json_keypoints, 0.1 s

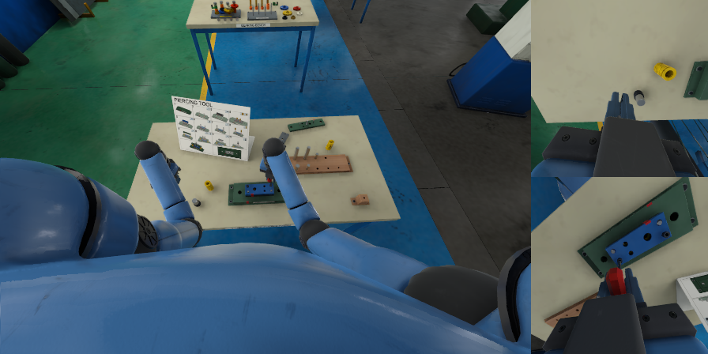R 478 45 147, 0 0 -100, 16 99 0, 21. L 395 479 145, 0 0 -100, -2 -100 0, 5. Base. Camera 94 11 875, 46 8 -88, 16 -99 0
{"right": {"points": [477.7, 45.5, 266.6, 474.3, 25.0, 146.6, 480.8, 65.9, 146.6]}, "left": {"points": [395.3, 479.2, 264.9, 394.9, 466.7, 144.9, 395.3, 491.8, 144.9]}, "base": [0.0, 0.0, 0.000]}

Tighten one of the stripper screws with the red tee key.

{"right": {"points": [477.9, 45.5, 260.0, 475.5, 31.5, 140.0, 479.9, 59.6, 140.0]}, "left": {"points": [395.3, 479.3, 265.1, 394.8, 465.6, 145.1, 395.3, 493.1, 145.1]}, "base": [0.1, -0.2, 0.000]}
